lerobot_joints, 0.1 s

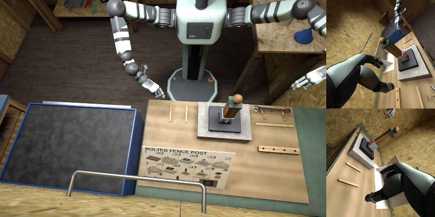R joints 151 42 -1 112 -21 -21 -83, 501 -213 204, 26 21 -94, 41 86 30, 48, tips 13 -2 105, 13 81 105, 5 37 63, -8 34 55. L joints 153 52 10 57 -2 -84 -80, 507 435 374, 12 -22 -97, -47 84 -25, 57, tips 12 -5 104, 20 -74 105, 6 -74 105, -9 -33 55. Torso joints 708. Base. Camera 960 -54 1136, -38 -12 -92, -9 99 -9
{"right_j1.pos": 151.2, "right_j2.pos": 41.9, "right_j3.pos": -0.6, "right_j4.pos": 112.0, "right_j5.pos": -20.6, "right_j6.pos": -21.3, "right_j7.pos": -83.5, "right_grip.pos": 60, "right_thumb_x.pos": 12.5, "right_thumb_y.pos": -2.1, "right_thumb_z.pos": 104.6, "right_index_x.pos": 12.6, "right_index_y.pos": 80.6, "right_index_z.pos": 105.4, "right_middle_x.pos": 5.4, "right_middle_y.pos": 36.5, "right_middle_z.pos": 62.6, "right_ring_x.pos": -8.3, "right_ring_y.pos": 33.9, "right_ring_z.pos": 55.2, "left_j1.pos": 153.3, "left_j2.pos": 52.3, "left_j3.pos": 10.2, "left_j4.pos": 57.3, "left_j5.pos": -2.3, "left_j6.pos": -83.6, "left_j7.pos": -80.3, "left_grip.pos": 70, "left_thumb_x.pos": 12.4, "left_thumb_y.pos": -4.6, "left_thumb_z.pos": 104.0, "left_index_x.pos": 19.9, "left_index_y.pos": -73.9, "left_index_z.pos": 105.2, "left_middle_x.pos": 5.6, "left_middle_y.pos": -74.0, "left_middle_z.pos": 104.6, "left_ring_x.pos": -8.5, "left_ring_y.pos": -33.4, "left_ring_z.pos": 55.0, "t1.pos": 707.7, "forward.pos": 0.0, "left.pos": 0.0, "turn_left.pos": 0.0}

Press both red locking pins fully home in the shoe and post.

{"right_j1.pos": 152.0, "right_j2.pos": 43.9, "right_j3.pos": -3.1, "right_j4.pos": 105.1, "right_j5.pos": -20.1, "right_j6.pos": -31.3, "right_j7.pos": -80.0, "right_grip.pos": 59, "right_thumb_x.pos": 12.5, "right_thumb_y.pos": -2.0, "right_thumb_z.pos": 104.6, "right_index_x.pos": 12.7, "right_index_y.pos": 80.6, "right_index_z.pos": 105.4, "right_middle_x.pos": 5.3, "right_middle_y.pos": 37.0, "right_middle_z.pos": 62.8, "right_ring_x.pos": -8.3, "right_ring_y.pos": 33.8, "right_ring_z.pos": 55.3, "left_j1.pos": 153.3, "left_j2.pos": 52.2, "left_j3.pos": 10.3, "left_j4.pos": 57.3, "left_j5.pos": -2.3, "left_j6.pos": -83.6, "left_j7.pos": -80.3, "left_grip.pos": 71, "left_thumb_x.pos": 12.6, "left_thumb_y.pos": -4.1, "left_thumb_z.pos": 104.1, "left_index_x.pos": 19.9, "left_index_y.pos": -73.8, "left_index_z.pos": 105.3, "left_middle_x.pos": 5.7, "left_middle_y.pos": -73.8, "left_middle_z.pos": 104.6, "left_ring_x.pos": -8.5, "left_ring_y.pos": -33.8, "left_ring_z.pos": 54.6, "t1.pos": 707.7, "forward.pos": 0.0, "left.pos": 0.0, "turn_left.pos": 0.0}
